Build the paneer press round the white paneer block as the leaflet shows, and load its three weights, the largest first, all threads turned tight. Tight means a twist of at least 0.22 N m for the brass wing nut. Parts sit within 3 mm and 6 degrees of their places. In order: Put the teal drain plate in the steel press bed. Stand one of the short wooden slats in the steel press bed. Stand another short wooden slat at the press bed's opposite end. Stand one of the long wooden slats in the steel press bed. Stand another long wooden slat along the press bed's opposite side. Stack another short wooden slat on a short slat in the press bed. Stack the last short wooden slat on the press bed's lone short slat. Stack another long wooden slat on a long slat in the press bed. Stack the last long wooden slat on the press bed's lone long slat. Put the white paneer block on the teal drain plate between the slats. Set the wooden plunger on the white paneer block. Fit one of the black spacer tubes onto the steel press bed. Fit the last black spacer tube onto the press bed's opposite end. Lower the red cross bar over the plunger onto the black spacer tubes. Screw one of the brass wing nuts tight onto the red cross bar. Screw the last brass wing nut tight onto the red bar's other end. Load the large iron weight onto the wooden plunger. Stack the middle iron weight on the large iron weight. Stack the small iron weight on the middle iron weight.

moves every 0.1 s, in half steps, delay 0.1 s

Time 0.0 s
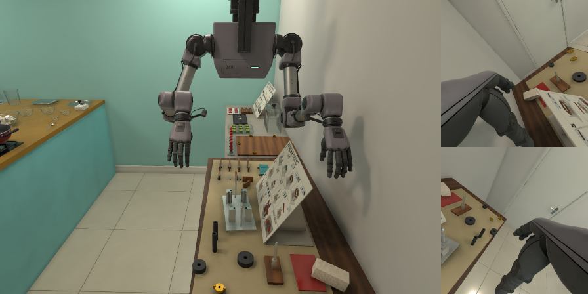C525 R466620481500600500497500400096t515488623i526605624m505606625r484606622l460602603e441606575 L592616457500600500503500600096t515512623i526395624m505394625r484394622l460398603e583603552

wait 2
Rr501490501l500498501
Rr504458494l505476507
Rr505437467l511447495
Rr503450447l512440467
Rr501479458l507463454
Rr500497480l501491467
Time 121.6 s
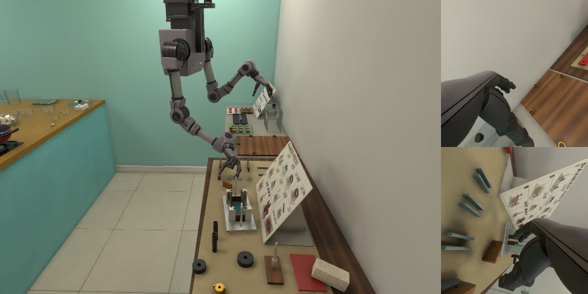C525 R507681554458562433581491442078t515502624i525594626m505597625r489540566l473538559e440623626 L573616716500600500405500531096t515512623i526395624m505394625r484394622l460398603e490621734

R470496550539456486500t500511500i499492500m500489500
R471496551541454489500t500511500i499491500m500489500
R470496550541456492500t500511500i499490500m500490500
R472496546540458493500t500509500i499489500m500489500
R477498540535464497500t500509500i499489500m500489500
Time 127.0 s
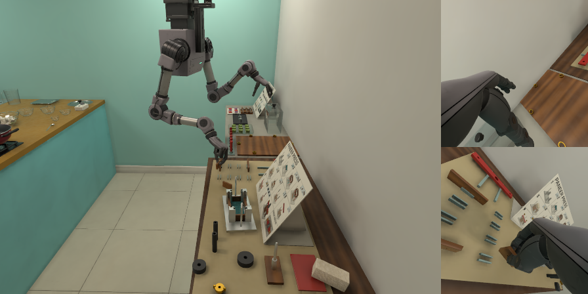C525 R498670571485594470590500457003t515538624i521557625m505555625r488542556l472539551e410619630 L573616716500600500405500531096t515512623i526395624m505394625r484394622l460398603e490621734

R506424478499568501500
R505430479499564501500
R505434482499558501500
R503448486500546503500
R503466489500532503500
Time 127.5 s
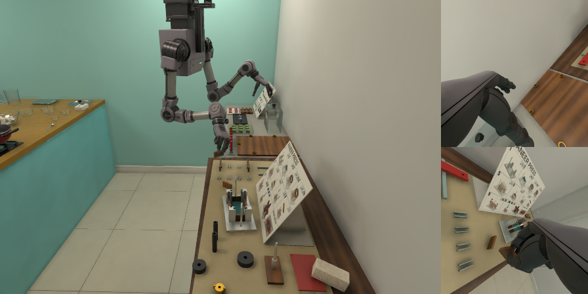C525 R498652566471594482552500415003t515538624i521557625m505555625r488542556l472539551e428622631 L573616716500600500405500531096t515512623i526395624m505394625r484394622l460398603e490621733

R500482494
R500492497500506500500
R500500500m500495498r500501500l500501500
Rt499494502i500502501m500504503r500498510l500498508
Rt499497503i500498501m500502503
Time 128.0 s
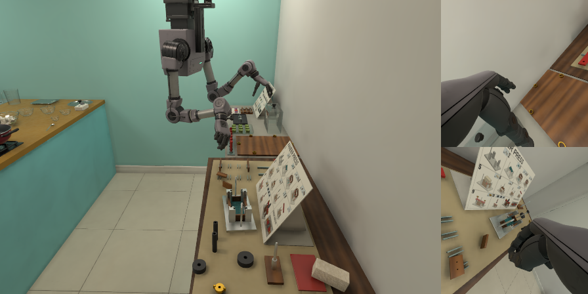C525 R499648565469594487539500408000t516545622i521554624m505549622r488542556l472539551e434623629 L573616716500600500405500531096t515512623i526395624m505394625r484394622l460398603e490621734

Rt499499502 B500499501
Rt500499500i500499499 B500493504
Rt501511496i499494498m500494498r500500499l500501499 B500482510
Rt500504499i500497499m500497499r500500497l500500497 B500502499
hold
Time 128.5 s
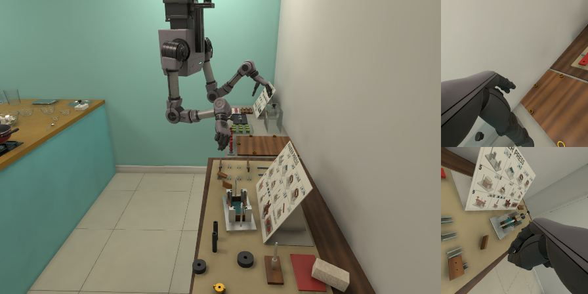C525 R499648562469594486541500409000t515543624i521553625m505549625r489540565l473538558e434623625 L571616714500600500404500529096t515512623i526395624m505394625r484394622l460398603e489621731

Rm500499499r500500497l500500498
hold
Rr500501498l500501499
hold
hold
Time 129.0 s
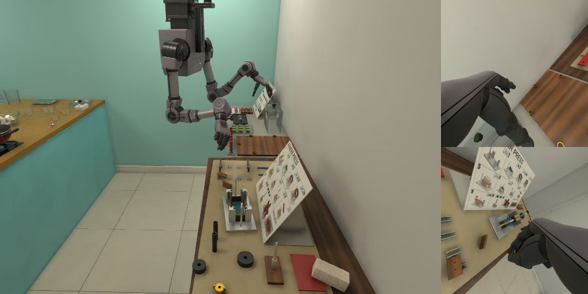C525 R499647564468594486540500408000t515542624i521553625m505550625r489540561l473538556e434623628 L572616716500600500405500531096t515512623i526395624m505394625r484394622l460398603e490621733

hold
hold
hold
hold
hold
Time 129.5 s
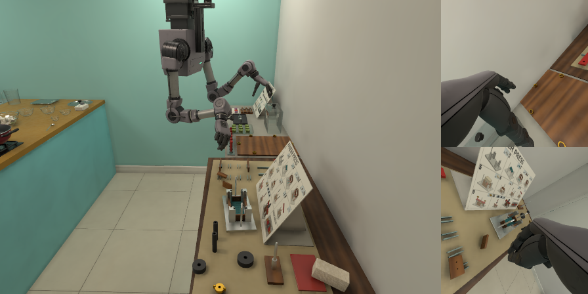C525 R499648565468594486540500408000t515542624i521553625m505550625r488541561l473538555e434623628 L573616716500600500405500531096t515512623i526395624m505394625r484394622l460398603e490621733

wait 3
R500506503501490499500m500499499
R498512504503478494500t500495500i500505501m500507501r500500501l500500501
R497522506507464490500t500482501i501516501m500519502r500499504l500499503
R496528507510454490500t500478501i502523500m500523502r500499505l500499504
R497530508512446489500t500479500m500517499
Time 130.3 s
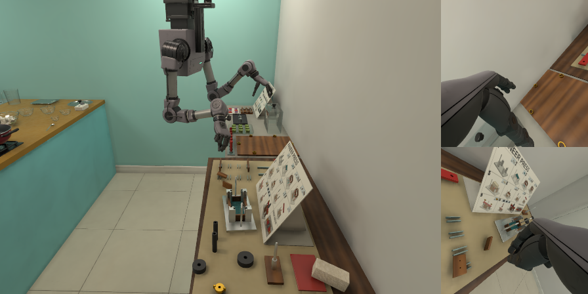C525 R499650566474595485553501415006t515537625i521559626m505558626r489541562l473538556e427622628 L573616716500600500405500531096t515512623i526395624m505394625r484394622l460398603e490621733

R498532510513442488500t500488499m500511498
R497534508517440489500m500505499
R497534508519442491500
R500532508519440494500
R500532508517440495500
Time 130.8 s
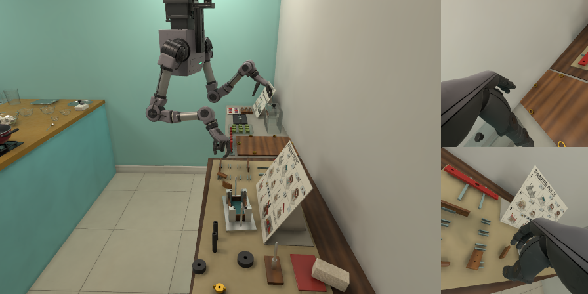C525 R499660568490599489590504457046t515516624i523577626m505577625r489540566l473537559e404614609 L573616716500600500405500531096t515512623i526395624m505394625r484394622l460398603e490621733

R501534507519442496500
R500536506521440499500
R500534506520440501500
R503532506520442504500
R501534507518442508500
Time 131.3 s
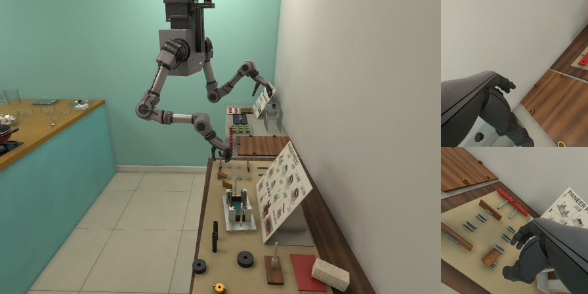C525 R499669570493600500599507510046t515516624i523577626m505577625r489540566l473537559e403606590 L573616716500600500405500531096t515512623i526395624m505394625r484394622l460398603e490621733

R504536507518440508500
R504534507517440509500
R505534509515440510500
R505534509514440512500
R505534509512442516500
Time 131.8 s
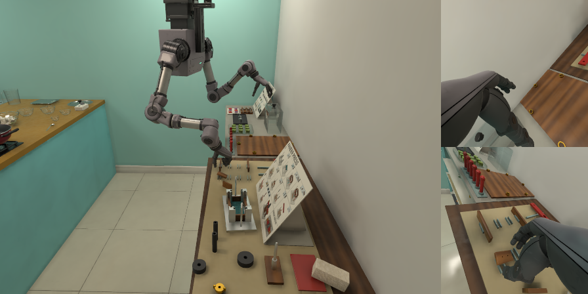C525 R499678573483598508580509560046t515516624i523577626m505577625r489540566l473537559e422611587 L573616716500600500405500531096t515512623i526395624m505394625r484394622l460398603e490621733

R505534512509442516500
R505530512508448514500
R503522509505460512500
R503512506503474509500
R503506503500486506500
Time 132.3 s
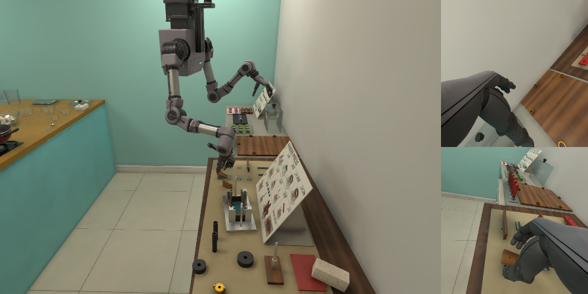C525 R500685575469595505545510589046t515516624i523577626m505577625r489540566l473537559e444615592 L573616716500600500405500531096t515512623i526395624m505394625r484394622l460398603e490621733

R501502501500494503500
R500500500
hold
hold
Rt500497501i500504501m500496498
Rt500489501i501513501m500480487
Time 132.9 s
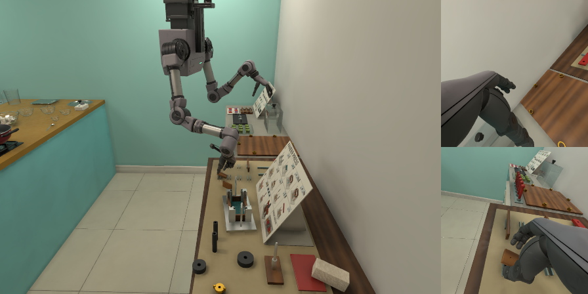C525 R500686575467594503541511590046t515516624i523577626m505577625r489540566l473537559e446615593 L573616716500600500405500531096t515512623i526395624m505394625r484394622l460398603e490621733

Rt500479500i502520500m500472471
Rt500477498i502519499m500474459
Rt500483498i501515498m500487465
Rt500491498
Rm500499492
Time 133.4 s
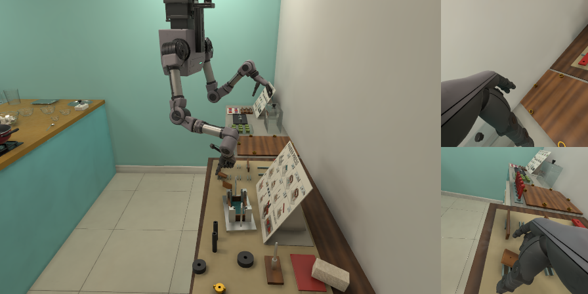C525 R500686575467594503541511590069t515489623i526604625m505544579r489540566l473537559e446615593 L573616716500600500405500531096t515512623i526395624m505394625r484394622l460398603e490621733

hold
Rt500506501i500498500m500500499
Rt500509501i499495501
Rt500511501i499493501
Rt500511499i499491500
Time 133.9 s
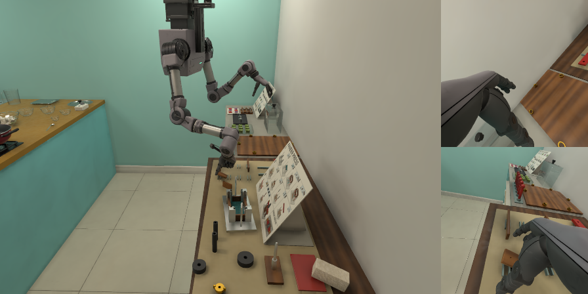C525 R500686575467594503541511590064t515493624i526602625m505543574r489540566l473537559e446615593 L573616716500600500405500531096t515512623i526395624m505394625r484394622l460398603e490621733

Rt500511494i499490500
Rt500511490i499490496
Rt500510486i499490491
Rt500504493i499490487
Rt500504494i499493490
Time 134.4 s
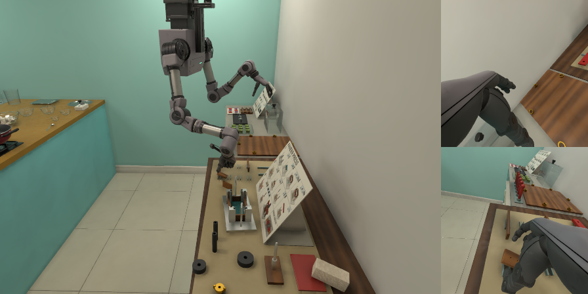C525 R500686575467594503541511590037t515512614i524585621m505543574r489540566l473537559e446615593 L573616716500600500405500531096t515512623i526395624m505394625r484394622l460398603e490621733

Ri500497493
Rt500502499i500499500
Rt501505499i500495500m500500498r500500499l500500499
Rt500501500i500499500m500500499r500500501l500500501
Rt501504499i500495497m500500499r500500499l500500499
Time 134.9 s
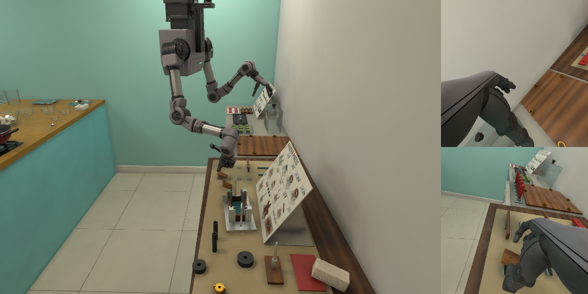C525 R500686575467594503541511590025t516519608i523574610m505544573r489540565l473537559e446615593 L573616716500600500405500531096t515512623i526395624m505394625r484394622l460398603e490621733

Rt500498500i500501498m500500501r500500501l500500501
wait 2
R500516500499502501500
R500532500
R500540500
R501534499500500500500
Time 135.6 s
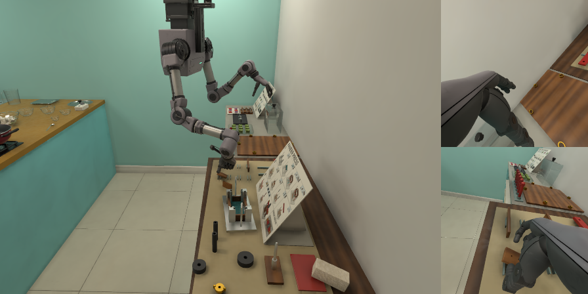C525 R500690575466594503542512590028t516517608i524576609m505543574r489540566l473537560e449615594 L573616716500600500405500531096t515512623i526395624m505394625r484394622l460398603e490621733

R501530499
R500526500
R500516500
hold
hold
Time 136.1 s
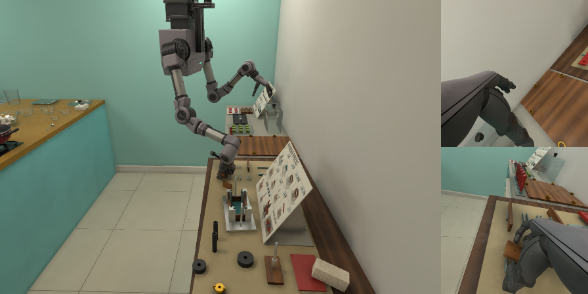C525 R500696575466594504542512590028t516517608i524576609m505543574r489540566l473537560e453614595 L573616716500600500405500531096t515512623i526395624m505394625r484394622l460398603e490621733

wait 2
Rt500504500i500499500
Rt500507500i500495500
hold
Ri500495500
Ri500495500
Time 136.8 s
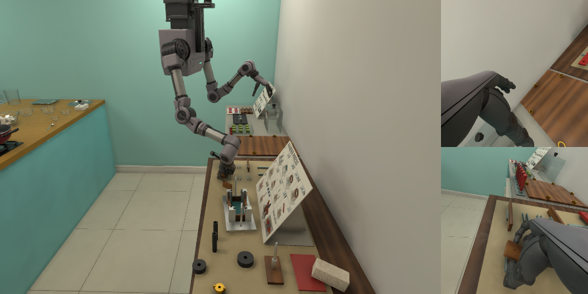C525 R500696575466594503542512590021t516522609i523572609m505544574r489540566l473537560e453614595 L573616716500600500405500531096t515512623i526395624m505394625r484394622l460398603e490621733

hold
Rt500502500i500495501
Rt499500500i500500501
Rt500501499i500498499m500500499r500500499l500500499
Rt500504498i500496497m500500497r500500497l500500498
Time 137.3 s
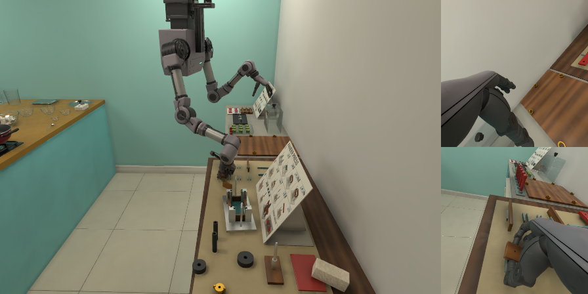C525 R500696575466594503542512590018t516523609i523567610m505544574r489540566l473537560e453614595 L573616716500600500405500531096t515512623i526395624m505394625r484394622l460398603e490621733

Rt500506498i500494497l500500497
Rt500503499i500497499m500500497r500500497
Rm500500497r500500497l500500498
Rm500500497r500500497l500500498
Rm500500497
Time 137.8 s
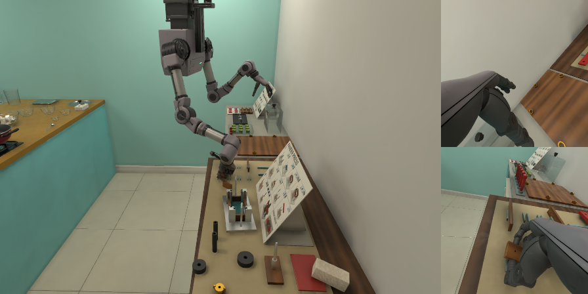C525 R500696575466594503542512590016t516524608i523567609m505544569r489540561l473537556e453614595 L573616716500600500405500531096t515512623i526395624m505394625r484394622l460398603e490621733

Rr500501498l500501498
hold
hold
R501496501
R501480501
R500462500500502500500
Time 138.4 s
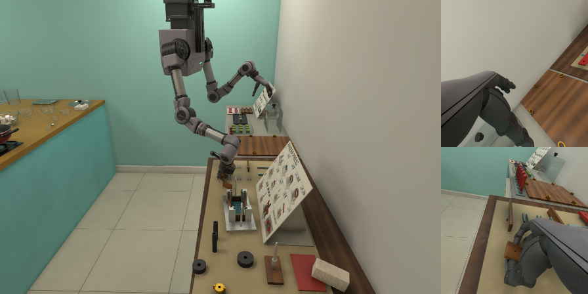C525 R500696575466594503542512590016t516524608i523567609m505544567r488541559l473538554e453614595 L573616716500600500405500531096t515512623i526395624m505394625r484394622l460398603e490621733

R499452499497508500500
R500452500496516498500i500496499l500501500
R501470504492532494500t500503499i500495498m500501499r500501499l500501499
R500490506486548494500t500504499m500501498r500501498l500501498
R498502507483558494500t500505499i499494498m500500497
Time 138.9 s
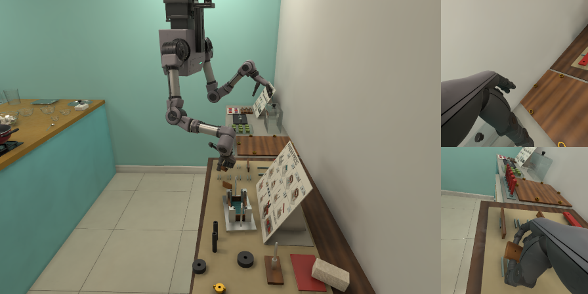C525 R500686575469595504557515581016t516524608i523567609m505544566r488542559l472539553e441615593 L573616716500600500405500531096t515512623i526395624m505394625r484394622l460398603e490621733

R501502507482560495500m500500497r500501498l500501498
R501502507482560495500i500493498
R503502509480560496500t501506498m500501499
R503502509479558501500
R504502507479558504500
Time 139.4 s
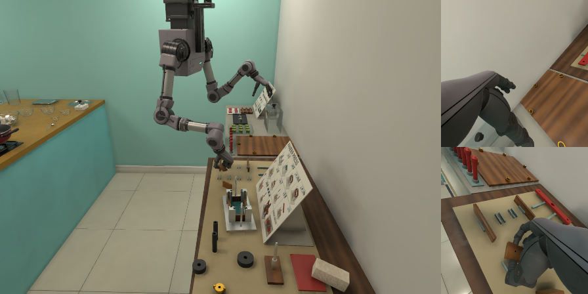C525 R501686577474597502590523537016t515524608i523566609m505545563r488543556l472540551e423617599 L572616716500600500405500531096t515512623i526395624m505394625r484394622l460398603e490621733

R504502507481560506500
R503506506483558508500
R503518506483550508500
R503530506486540508500
R503538503493524507500
